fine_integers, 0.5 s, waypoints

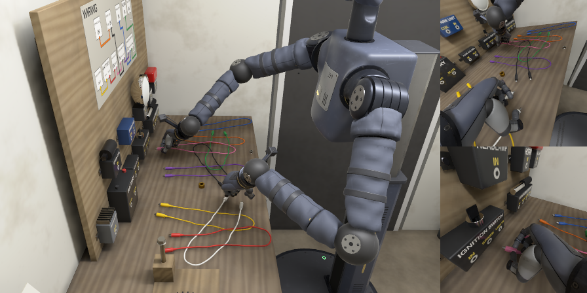R 660 -266 26, 51 7 -86, 13 -99 0, 0, tips 18 35 105, 19 57 107, 6 45 63, -10 42 56, -22 42 51. L 359 51 48, -23 -25 -94, -74 67 1, 15, tips 17 -25 107, 17 -68 108, 6 -43 74, -10 -40 66, -21 -39 59. Base. Camera 466 983 781, -3 -86 -51, -100 3 1
66021,-26612,2568,-29854,-1980,-8290,41,1785,3547,10546,1886,5719,10700,646,4458,6298,-1031,4226,5597,-2210,4216,5060,35906,5068,4788,11436,-25722,1941,1512,1735,-2540,10672,1707,-6792,10799,637,-4312,7398,-957,-4033,6559,-2100,-3940,5938,0,0,0

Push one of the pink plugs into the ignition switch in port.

62472,-24022,7980,-28916,-247,-7862,0,1885,4197,10247,2019,5067,10403,647,4467,6301,-1037,4328,5593,-2175,4222,5038,35905,5074,4781,11436,-25720,1940,1517,1785,-2516,10677,1673,-6853,10808,637,-4358,7325,-959,-4032,6562,-2078,-3943,5950,1,0,1
